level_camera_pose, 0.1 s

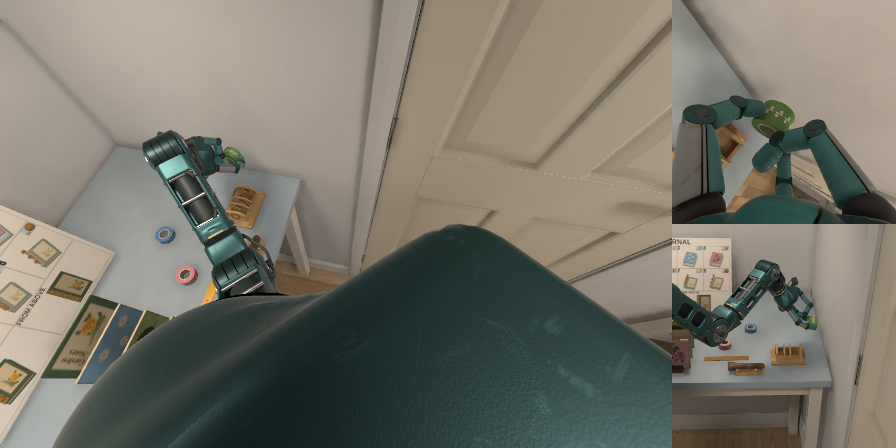R -277 592 516, 35 60 71, 81 -58 9, 41, tips 0 -33 145, -19 -11 99, -28 16 152. Base. Camera 728, 0 89 46, 100 0 0
R431648379535560571581442509041t500500500i500500500m500500500 B500500500

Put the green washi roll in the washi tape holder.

R432648376534559573583444506026t500505498m510494497
